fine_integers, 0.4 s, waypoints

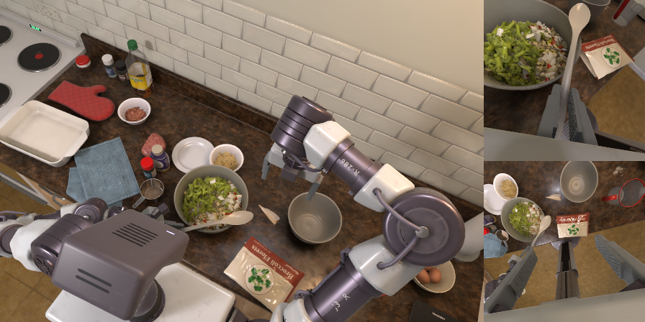R 432 -113 491, 0 0 -100, 0 -100 0, 104. L 315 135 128, 47 -57 -68, -76 -65 2, 14. Camera 24 -150 1223, 48 19 -86, 46 -89 6
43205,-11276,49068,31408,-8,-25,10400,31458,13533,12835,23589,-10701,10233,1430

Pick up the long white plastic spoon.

43143,-11347,49088,31420,-10,-4,10400,31761,14070,11929,23634,-10638,10207,0
